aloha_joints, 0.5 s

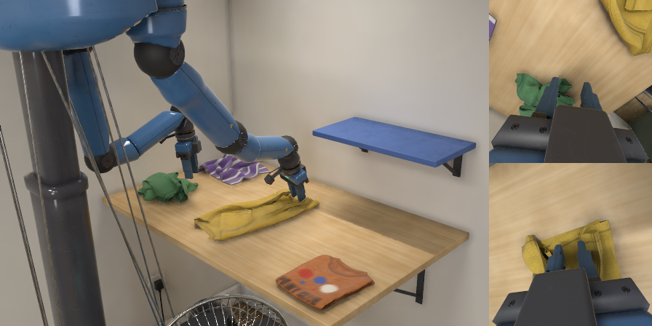R joints -13 37 38 2 -51 19, 696 -63 33, 39 12 -91, -9 -98 -17, 25. L joints -1 -1 113 2 -107 -59, 438 204 121, 8 -3 -100, -86 -50 -5, 39. Torso joints 719. Base. Camera -616 -1298 815, 61 71 -34, 75 -66 -4
[-0.013, -0.016, 1.965, 0.031, -1.869, -1.023, 0.42, -0.232, 0.642, 0.668, 0.039, -0.895, 0.339, 0.26, 0.719, 0.000, 0.000, 0.000]

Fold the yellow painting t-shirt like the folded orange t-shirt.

[-0.013, -0.016, 1.965, 0.031, -1.868, -1.023, 0.42, -0.250, 0.635, 0.725, 0.029, -0.944, 0.364, 0.26, 0.719, 0.000, 0.000, 0.000]
